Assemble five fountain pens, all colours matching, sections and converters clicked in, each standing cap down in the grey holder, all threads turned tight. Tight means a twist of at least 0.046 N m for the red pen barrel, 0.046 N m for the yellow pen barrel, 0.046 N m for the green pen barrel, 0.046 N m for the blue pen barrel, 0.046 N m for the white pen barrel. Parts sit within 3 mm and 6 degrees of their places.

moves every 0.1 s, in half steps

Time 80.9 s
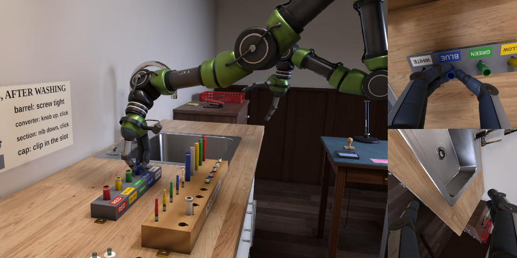C512 R567542588444570545446428544126t500425646i512574647m488574647e655517522 L462576483505600502453505412007t500514645i512489647m488489646e542493461

L501492498t500504500i500496499m500495500
L502484497t500505500i500492499m500494500
L505472496i500494500m500495500
L508462491
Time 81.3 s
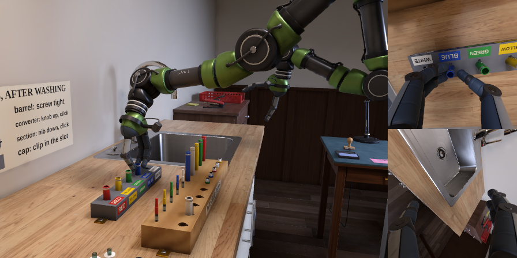C512 R567542588444570545446428544126t500425646i512574647m488574647e655517522 L462575483506600502453505412018t500518645i512483646m488484646e543494461

L516456475
L527456453
L542460425500498500500
L555464404499498502500
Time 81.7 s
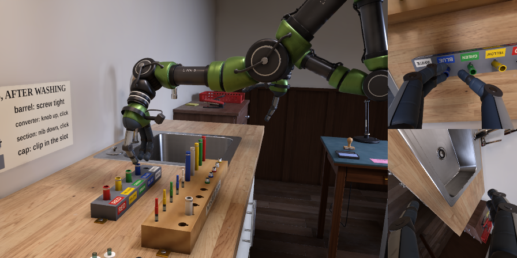C512 R567542588444570545446428544126t500425646i512574647m488574647e655517522 L465568477505600502453505412020t500519645i512482647m488482646e549502456

L563470386499496502500
L568476380498496503500
L570482376
L570486376498496503500
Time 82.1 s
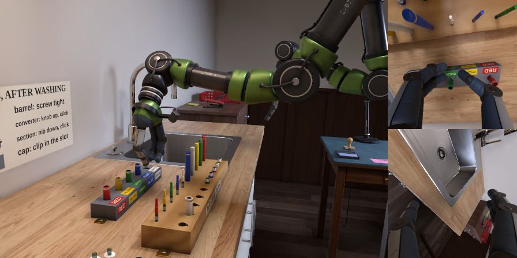C512 R567542588444570545446428544126t500425646i512574647m488574647e655517522 L476564458503600502455503411020t500519645i512482647m488482646e564512445

L570488376498496503500
L570492376498496503500
L570496376496496502500
L569500378496496502500
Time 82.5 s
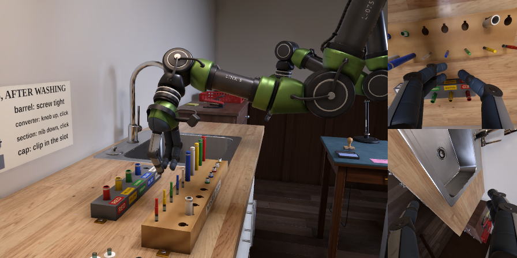C512 R567542588444570545446428544126t500425646i512574647m488574647e654517522 L487562438501600502457502410020t500519645i512482647m488482646e578518437

L567508381
L564516389499496502500
L553524408
L541530431
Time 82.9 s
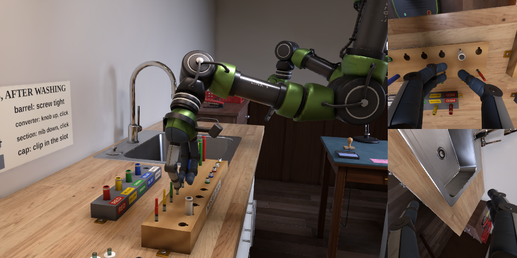C512 R567542588444570545446428544126t500425646i512574647m488574647e654517522 L497564420500600501459501409020t500519645i512482647m488482646e590520432

L525536459
L513538480497500501500
L507534493
L504526498
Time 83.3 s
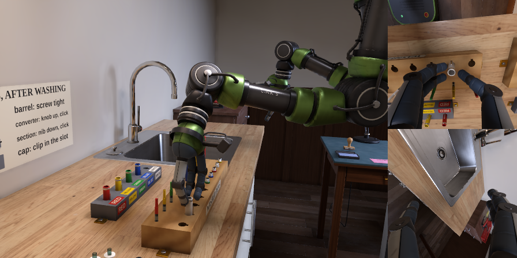C512 R567542588444570545446428544126t500425646i512574647m488574647e654517522 L500570415501600500459500409020t500519645i512482647m488482646e593521432

L503514499
hold
hold
hold
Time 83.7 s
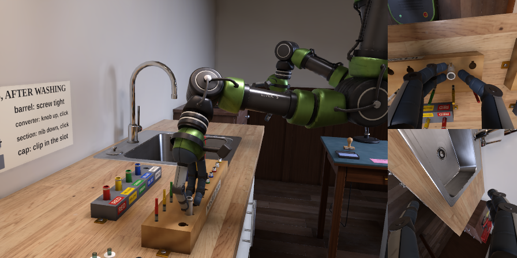C512 R567542588444570545446428544126t500425646i512574647m488574647e654517522 L500572414500600500459500409020t500519645i512482647m488482646e593521432

L500500500t500497500i500505500m500503500
L500502500t500496500m500504500
Lt500496500i500506499m500504500
L503498499t500496500i500506499m500504500
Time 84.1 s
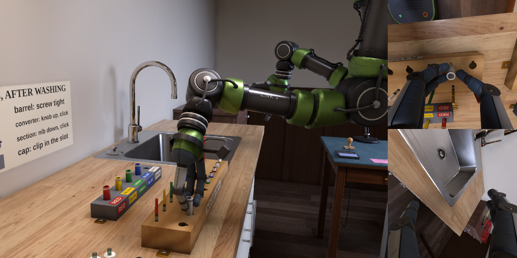C512 R567542588444570545446428544126t500425646i512574647m488574647e654517522 L500573414501600500459500409012t500515645i512487647m488486646e593521432

Lt500496500i500505500m500504500
Lt500496500i500504500m500504500
Lt500501500i500499500m500504500
Lm500505500
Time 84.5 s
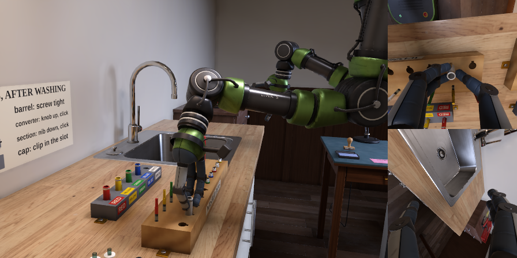C512 R567542588444570545446428544126t500425646i512574647m488574647e654517522 L500572414500600500459500409008t500514646i512488647m488489647e593521432

L500492500t500499500i500502500m500501500
L500482500t500494498i500505499m500501499
L503464499m500500499
L502446501
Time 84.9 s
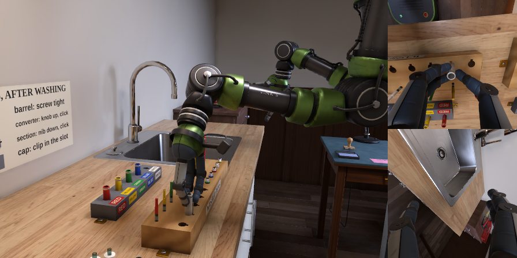C512 R567542588444570545446428544126t500425646i512574647m488574647e654517522 L500569414500600500459500409006t500513645i512489647m488489646e593521432

L500432507502500501500m500502499
L496426518502500504500m500503499
L491428537502500504500i500505498
L485434559504500505500
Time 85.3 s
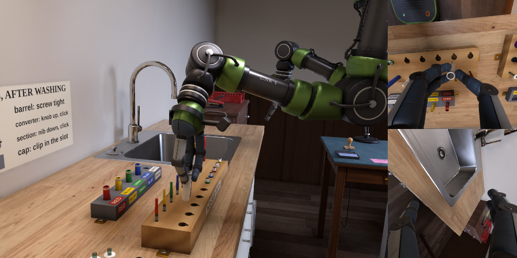C512 R567542588444570545446428544126t500425646i512574647m488574647e654517522 L499558418498600501459500409006t500513645i512489647m488490646e592520432

L476446584504500505500
L470456606506500506500
L465472622506500509500
L462484629508500510500
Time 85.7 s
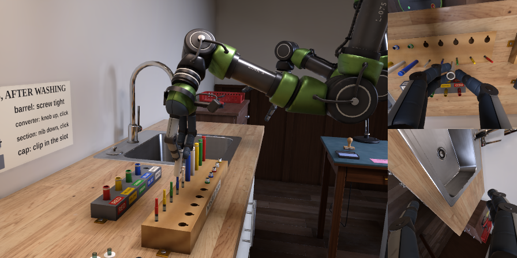C512 R567542588444570545446428544126t500425646i512574647m488574647e654517522 L493551435495600503459501409006t500513645i512489647m488490646e586520434

L461496631508502510500
L461502631508502510500t500496499
L462508629510502511500
L462514629509500512500t500495499i500506498m500503499
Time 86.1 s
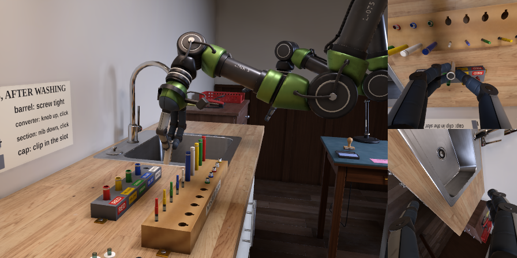C512 R567542588444570545446428544126t500425646i512574647m488574647e654517522 L486552456489599508458502409006t500513645i512489647m488490646e579518439

L460518628509500512500t500494498m500504499
L460522628508500510500
L461524627508502510500
L463528628508502510500
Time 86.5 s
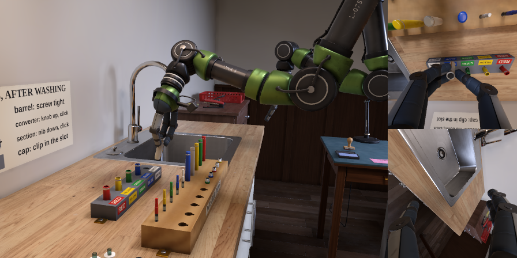C512 R567542588444570545446428544126t500425646i512574647m488574647e654517522 L479556478483598512458503409005t500512645i512489647m488490646e572515447

L463532623508500510500
L466534615506500509500
L471534595506500506500
L481534573
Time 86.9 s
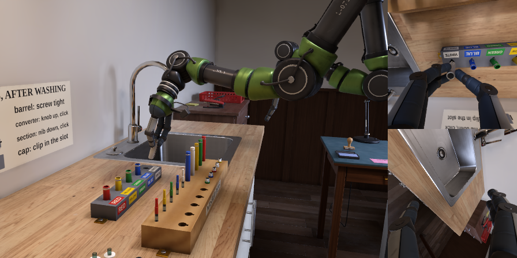C512 R567542588444570545446428544126t500425646i512574647m488574647e655517522 L473562496479597514457504410005t500512645i512489647m488490646e565511456

L488528546503500502500
L494522525
L499514509
hold
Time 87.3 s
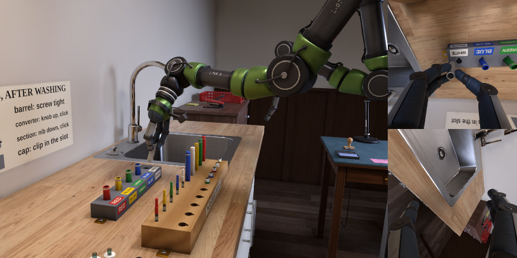C512 R567542588444570545446428544126t500425646i512574647m488574647e655517522 L472566501479597515457505410005t500512645i512489647m488490646e563508459

hold
hold
Li500507497m500504498
hold
hold
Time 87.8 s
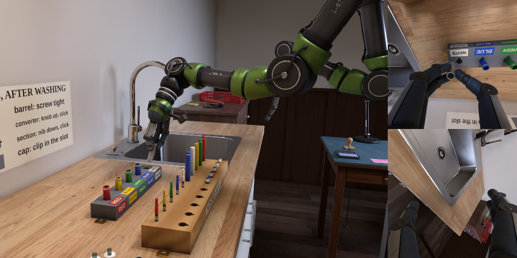C512 R567542588444570545446428544126t500425646i512574647m488574647e655517522 L472566501479597515457505410005t500512645i512490647m488490646e563508459

hold
hold
L502498497
hold
hold
L501498498
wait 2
L497498493
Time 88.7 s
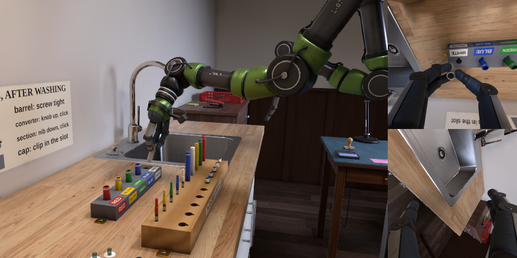C512 R567542588444570545446428544126t500425646i512574647m488574647e655517522 L472566500479597515457505410005t500512645i512490647m488490646e563508459

L493500489499500502500
L488504481497500501500
L488508478
L490512482
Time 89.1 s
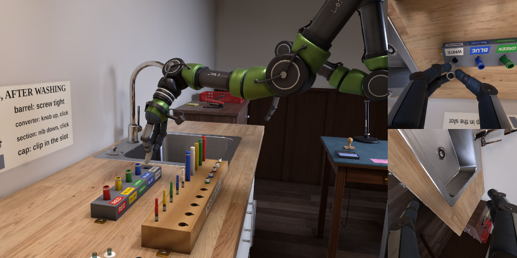C512 R567542588444570545446428544126t500425646i512574647m488574647e655517522 L470566498479597514457504410005t500512645i512490647m488490646e562508458

L494514487498500499500
L499512494
L502510497
L504508498
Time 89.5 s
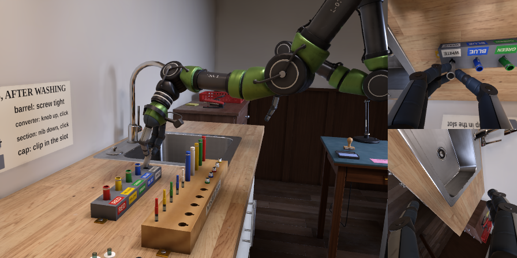C512 R567542588444570545446428544126t500425646i512574647m488574647e655517522 L469569497479597514457504410005t500512645i512490647m488490646e561508458

L507506497
L508504495
L507504497498500499500
L497502501493498489500
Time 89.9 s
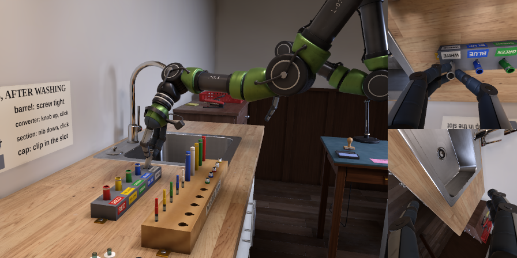C512 R567542588444570545446428544126t500425646i512574647m488574647e655517522 L470570497479597513457503410005t500512645i512490647m488490646e562508458

L487502506489498476500
L478502510484498464500
L475504510484500462500
L480506509485500467500
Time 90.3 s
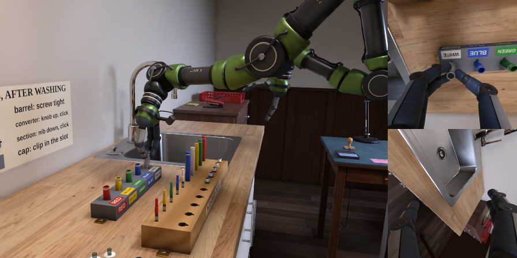C512 R567542588444570545446428544126t500425646i512574647m488574647e655517522 L467571498497600505459504409005t500512645i512490647m488490646e549498465

L488508504490500478500
hold
hold
hold
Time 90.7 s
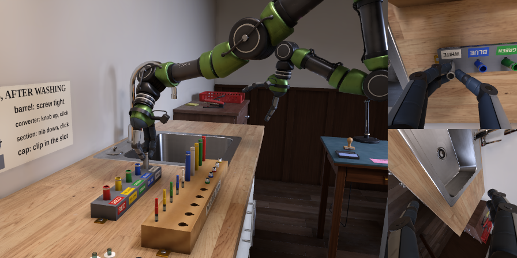C512 R567542588444570545446428544126t500425646i512574647m488574647e655517522 L466572498505600502459504409005t500512645i512490647m488490646e540487470

L504498498500500500500
hold
hold
hold
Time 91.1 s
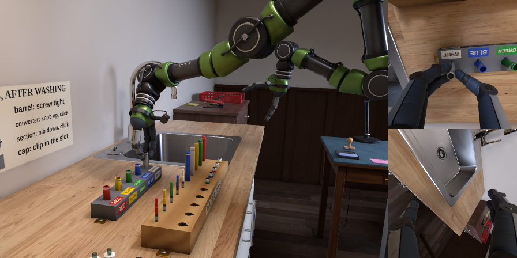C512 R567542588444570545446428544126t500425646i512574647m488574647e655517522 L466572499505600502459504409005t500512645i512490647m488490646e540486471

L504504498
L505510496
L505516496501500503500
L504518498502500504500
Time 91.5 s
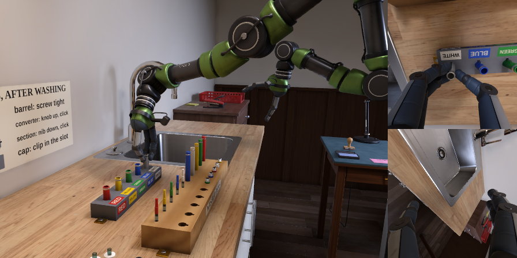C512 R567542588444570545446428544126t500425646i512574647m488574647e655517522 L466574498504600502459504409005t500512645i512490647m488490646e539486471

L504518498502500504500
L503514499502500504500
L501508498
hold
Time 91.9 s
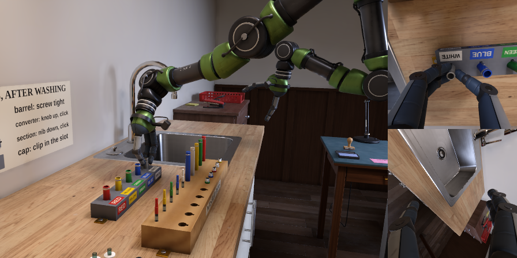C512 R567542588444570545446428544126t500425646i512574647m488574647e655517522 L466577498503600503459504409005t500512645i512490647m488490646e540486471

hold
hold
Lt500496499i500505498m500502500
L504496498t500499500i500502500m500501500
Lt500501500i500499500m500499500
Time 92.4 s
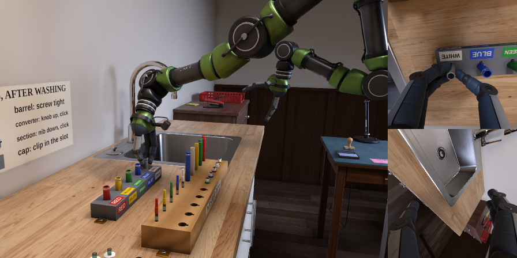C512 R567542588444570545446428544126t500425646i512574647m488574647e655517522 L466576498503600503459504409006t500513646i512489647m488490647e539486471

L504494498t500502500i500498500m500498500
L504490498t500503499i500497499m500497499
L504482498t500504500i500496500m500495500
L504464498i500496500
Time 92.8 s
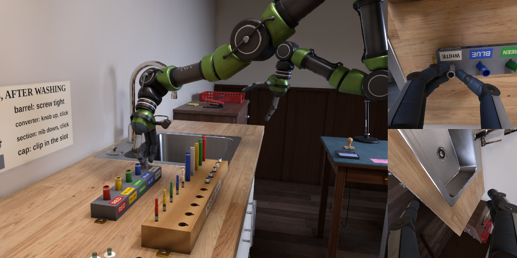C512 R567542588444570545446428544126t500425646i512574647m488574647e655517522 L466575498502600503459504409013t500516645i512486647m488486646e541488470

L507444497t500502500i500496500
L518426494499502502500t500501500m500498500
L534414491
L560412483m500499500
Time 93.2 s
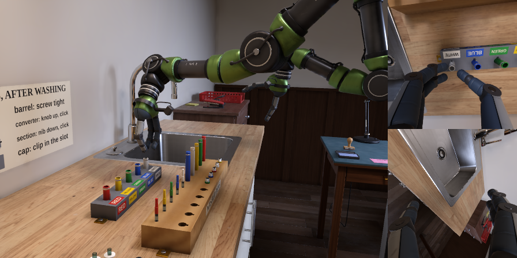C512 R567542588444570545446428544126t500425646i512574647m488574647e655517522 L469563498502600503458503409017t500518645i512483647m488484646e547495467

L582416478497504501500
L605430471497504501500
L622446467497504501500
L634468463497504501500
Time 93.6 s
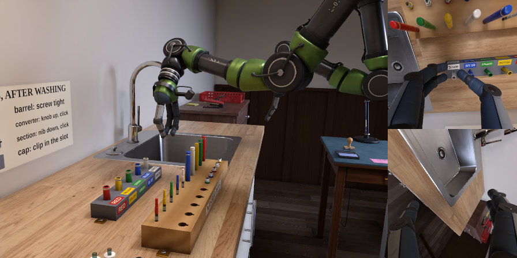C512 R567542588444570545446428544126t500425646i512574647m488574647e655517522 L485552494501600502456502410017t500518645i512483647m488484646e561507460

L636486462497504501500
L631510464497504501500
L620530466497504501500
L602554472497504501500
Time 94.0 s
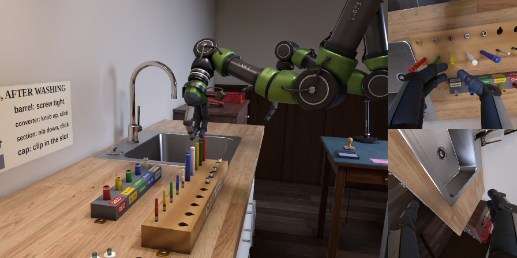C512 R567542588444570545446428544126t500425646i512574647m488574647e655517522 L506554488499600500454500411017t500518645i512483647m488484646e578516451

L583570476
L562584484497502501500
L543592487498502499500
L526584493
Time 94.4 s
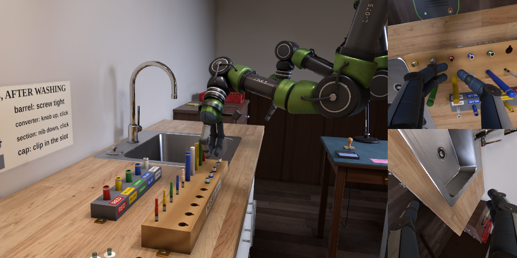C512 R567542588444570545446428544126t500425646i512574647m488574647e654517522 L516568485499600499453499412017t500518645i512483647m488484646e588519445

L513570494500502500500
L507548497
L503530499
L503516499
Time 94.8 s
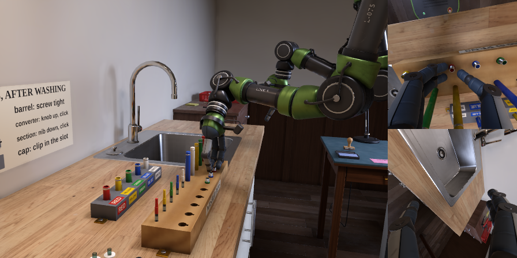C512 R567542588444570545446428544126t500425646i512574647m488574647e654517522 L517576485499600499452499412017t500518645i512483647m488484646e589520443

hold
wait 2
L501500498t500496500i500504500m500504500
L501502498t500495500i500505500
Lm500504500
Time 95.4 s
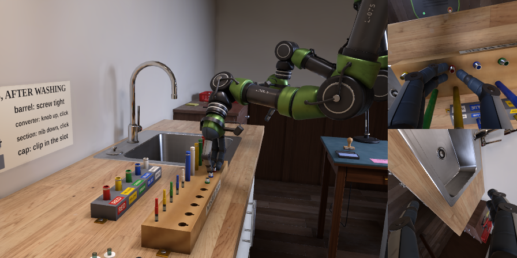C512 R567542588444570545446428544126t500425646i512574647m488574647e654517522 L517576485499600499453499412013t500515645i512485646m488486646e589520443

Lt500495500i500505500m500505500
Lt500495500i500505500
Lt500495500m500505500
Lt500495500i500499500m500505500
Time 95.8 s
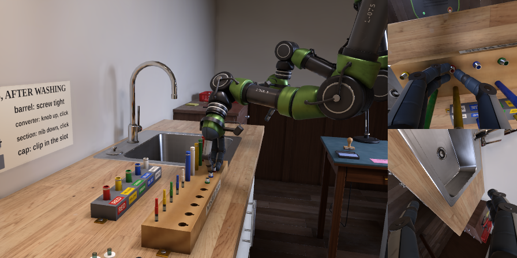C512 R567542588444570545446428544126t500425646i512574647m488574647e654517522 L517576485499600499453499412004t500511646i512489647m488490646e589520443

L501500498t500501500m500505500
L501494498t500498499i500502499m500500499
L503484499t500496498i500506498m500501499
L503462499t500492497i500508498m500503498
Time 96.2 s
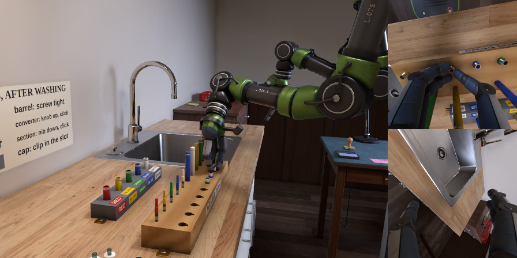C512 R567542588444570545446428544126t500425646i512574647m488574647e654517522 L516576485499600499453499412002t500510645i512488647m488493646e589520443

L503438499t500491496i500509497m500504498
L499408497500502500500
L494386494500506500500t500494497i500510496
L482378484499510497500
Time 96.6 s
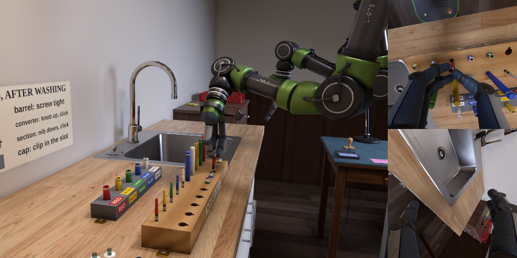C512 R567542588444570545446428544126t500425646i512574647m488574647e654517522 L516563485499600499452499413000t500507644i512488647m488496644e589519444

L468382475499514497500t500495498
L453402466499516497500
L438422457501518498500
L420446443501520498500
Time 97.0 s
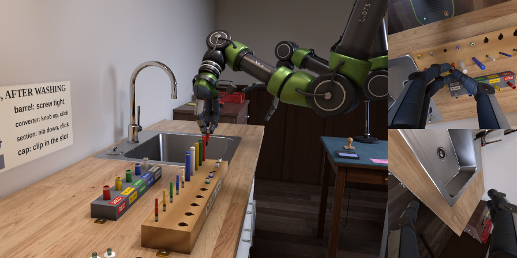C512 R567542588444570545446428544126t500425646i512574647m488574647e654517522 L509546481501600499444500417000t500507644i512488647m488496644e584518446

L406466432501522498500
L392490424499524497500
L385508419499524497500
L384524418499526497500
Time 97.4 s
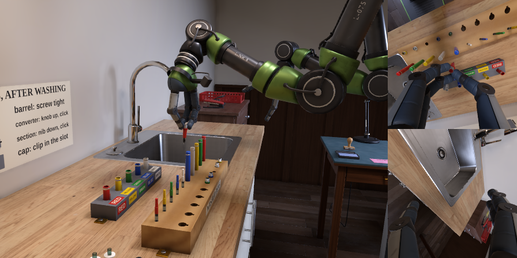C512 R567542588444570545446428544126t500425646i512574647m488574647e654517522 L493543469503600500434501425000t500507644i512488647m488496644e575516446

L384534418501526498500
L385542419501526498500
L387546420501524498500
L392548424500522500500
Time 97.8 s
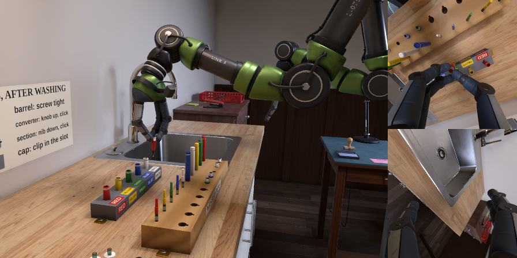C512 R567542588444570545446428544126t500425646i512574647m488574647e655517522 L474549456505600499424504435000t500507644i512488647m488496644e565513443

L396546428502520501500
L410542437502516501500
L426532449502512501500
L449524464
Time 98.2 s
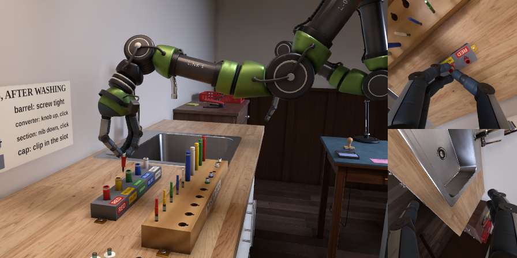C512 R567542588444570545446428544126t500425646i512574647m488574647e655517522 L458556445506600500418505443000t500507644i512488647m488496644e554508440

L469514478
L486508489499502502500
hold
Lt500496499i500511496
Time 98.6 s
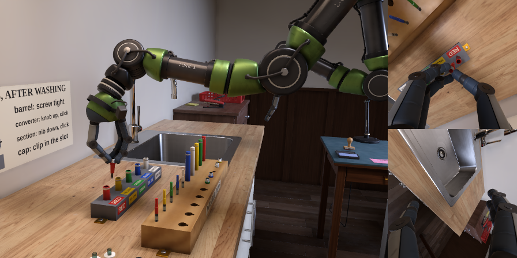C512 R567542588444570545446428544126t500425646i512574647m488574647e655517522 L453558442506600499417504444000t500507644i512488647m488496644e551506440

hold
hold
hold
Lt500493497m500502500
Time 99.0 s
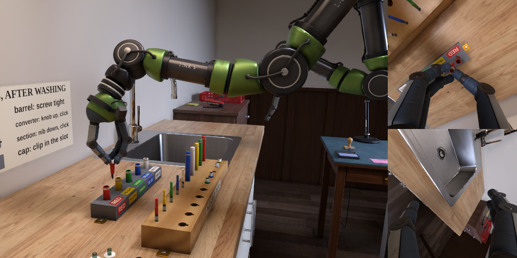C512 R567542588444570545446428544126t500425646i512574647m488574647e655517522 L453558442505600499417504444000t500508645i512489647m488497644e551506440

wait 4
L502498501
hold
hold
L497498498
